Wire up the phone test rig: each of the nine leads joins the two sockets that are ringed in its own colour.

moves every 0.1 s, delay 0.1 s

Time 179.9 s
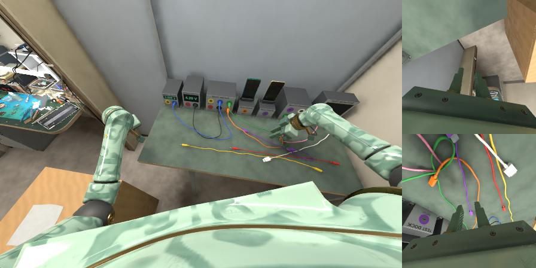C557 R591647346464592518455500411027e623577268 L414635341467587538425500434026e430606251 E489557

R457496529500496500500
R461497526500496500500
R467497522500497500500
R479498514501498500500
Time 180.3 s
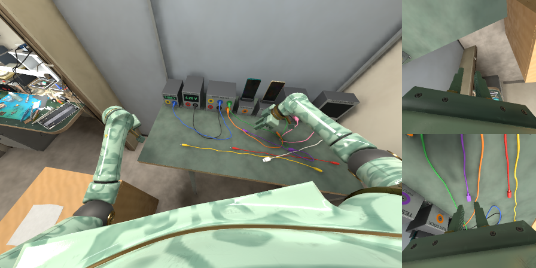C557 R573645358463591516460500408024e612583280 L414635341467587538425500434026e430606251 E489557

R490498506
hold
hold
hold
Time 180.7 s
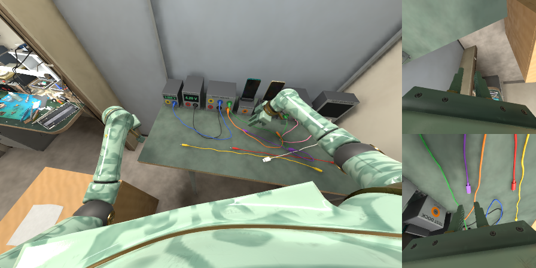C557 R567645362462591516462500407024e607584284 L414635341467587538425500434026e430606251 E489557

hold
R497515499500506500500
R495529499500511500500
R495529498500510500500
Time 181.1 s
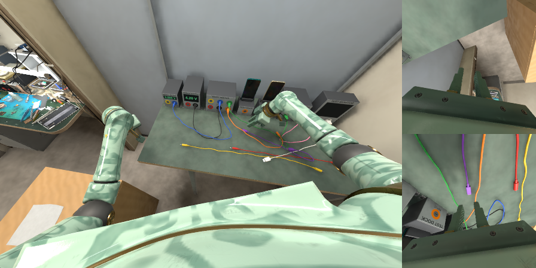C557 R567649362463591517457500410024e607585284 L414635341467587538425500434026e430606251 E489557

R498517499500505500500
R499507499500502500500
hold
hold
